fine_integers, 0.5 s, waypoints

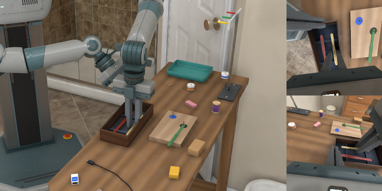R 642 302 38, 51 49 -71, 69 -72 0, 4. L 743 240 23, 0 0 -100, 71 70 0, 18. Camera 1903 -249 830, -80 36 -48, 40 92 2
64157,30239,3784,-24717,-9982,-10238,359,74253,24005,2314,-12054,-28978,45,1793

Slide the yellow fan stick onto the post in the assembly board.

64153,30254,3755,-24702,-9975,-10206,446,74293,23995,2233,-12152,-29007,21,826
